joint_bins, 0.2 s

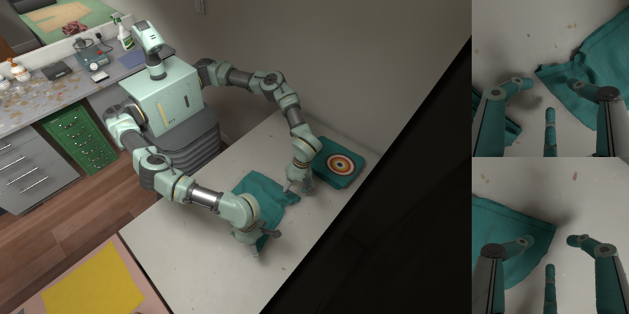R joints 101 11 -114 41 -93 94 -92, 681 -141 66, 6 7 -100, 1 -100 -7, 60, tips 0 -38 147, 33 19 147, -33 19 147. L joints 103 13 -116 50 -89 93 -86, 650 125 64, 0 -8 -100, 0 -100 8, 62, tips 0 39 147, 34 -20 147, -34 -20 147. Torso joints 244. Base. Camera 889 -347 901, -48 39 -78, 69 72 -6

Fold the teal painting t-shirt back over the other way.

121 123 127 120 127 125 126 92 128 130 128 126 127 128 131 127 128 123 128 127 130 126 124 132 112 128 127 128 128 128 128 128 128 128 128 128 128 128
